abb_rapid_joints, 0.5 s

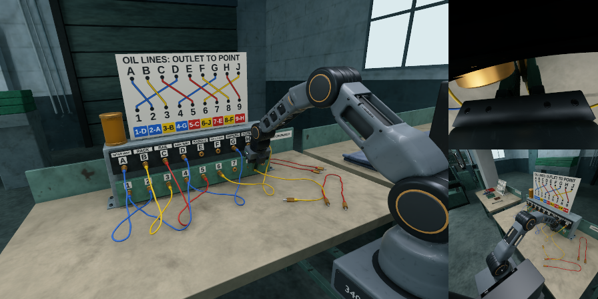R joints 88 44 81 -2 30 4, 76 -618 75, 0 -42 -91, -100 2 0, 15. Torso joints 499. Base. Camera 550 180 452, -38 -88 -30, -91 41 -5
MoveAbsJ [88.2,44.2,81.3,-2.1,29.6,4.4], vmax, fine, tool0;
g_MoveTo 14.7;
Set_torso [498.9];
Set_base [0.0,0.0,0.0];

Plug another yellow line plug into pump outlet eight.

MoveAbsJ [88.1,46.8,76.7,-2.0,31.6,4.4], vmax, fine, tool0;
g_MoveTo 0.0;
